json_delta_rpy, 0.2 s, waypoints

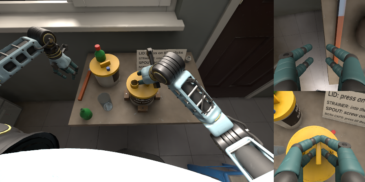R 461 49 148, 47 31 -82, 51 -86 -3, 0, tips 19 -2 129, 19 7 130, -19 9 130, -19 -12 130. L 447 452 74, 1 0 -100, 9 -100 0, 30, tips 19 23 131, 19 -24 131, -19 -23 131, -19 23 131. Base. Camera 118 16 580, 51 11 -85, 21 -98 0

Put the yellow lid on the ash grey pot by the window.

{"right": {"position": {"x": -1.2, "y": -0.5, "z": 3.1}, "rotation": {"roll": 0.1, "pitch": -0.1, "yaw": -0.1}, "thumb": {"thumb_x": 0.0, "thumb_y": 28.0, "thumb_z": -21.2}, "index": {"index_x": 0.0, "index_y": -40.5, "index_z": -36.9}, "middle": {"middle_x": 0.0, "middle_y": -42.3, "middle_z": -36.5}, "ring": {"ring_x": 0.0, "ring_y": 45.1, "ring_z": -37.6}}, "left": {"position": {"x": 0.8, "y": 0.2, "z": -0.1}, "thumb": {"thumb_x": 0.0, "thumb_y": 0.8, "thumb_z": 0.0}, "index": {"index_x": 0.0, "index_y": 0.4, "index_z": -0.1}, "middle": {"middle_x": 0.0, "middle_y": -0.1, "middle_z": -0.1}, "ring": {"ring_x": 0.0, "ring_y": -0.1, "ring_z": 0.0}}}
